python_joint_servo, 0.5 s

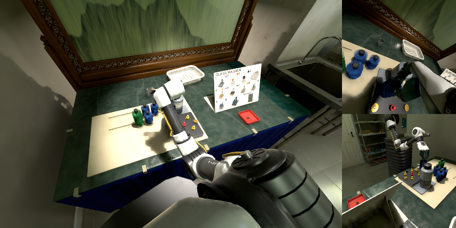R joints 22 7 106 -11 -94 27, 509 -319 224, 1 0 -100, 85 -52 1, 13, tips 15 31 124, 24 59 126, 7 61 125, -10 42 56, -22 41 51. Torso joints 396. Base. Head -32 49. Camera 64 -45 745, 55 -34 -76, -52 -85 1
arm.servo_j([0.383, 0.127, 1.854, -0.196, -1.648, 0.470])
arm.gripper.move(0.013)
arm.move_thumb(0.015, 0.031, 0.124)
arm.move_index(0.024, 0.059, 0.126)
arm.move_middle(0.007, 0.061, 0.125)
arm.move_ring(-0.010, 0.042, 0.056)
arm.move_little(-0.022, 0.041, 0.051)
torso.move(0.396)
base.move(0.000, 0.000, 0.000)
head.move(-0.550, 0.851)

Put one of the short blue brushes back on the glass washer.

arm.servo_j([0.053, 0.553, 2.163, 0.098, -1.717, 0.859])
arm.gripper.move(0.000)
arm.move_thumb(0.017, 0.050, 0.118)
arm.move_index(0.022, 0.049, 0.122)
arm.move_middle(0.006, 0.052, 0.121)
arm.move_little(-0.021, 0.041, 0.051)
head.move(-0.548, 0.850)
